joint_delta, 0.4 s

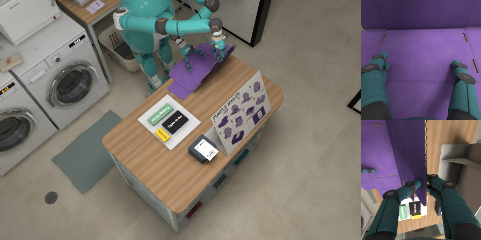R joints 117 20 -82 28 -81 92 -148, 634 -40 1144, 21 -1 -98, 98 2 21, 0, tips 0 -8 144, 12 7 147, -12 7 146. L joints 99 23 -104 119 -144 95 36, 429 2 902, 77 7 -64, 1 -100 -9, 126, tips 0 76 146, 12 -74 147, -12 -74 147. Torso joints 484. Base. Camera 1315 -1040 2575, -35 34 -87, 74 68 -4

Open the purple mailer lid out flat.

R505513500525497496513500t500498500m500501500 L496493494490500499495500t500499499i500500500m500500500 B500500500
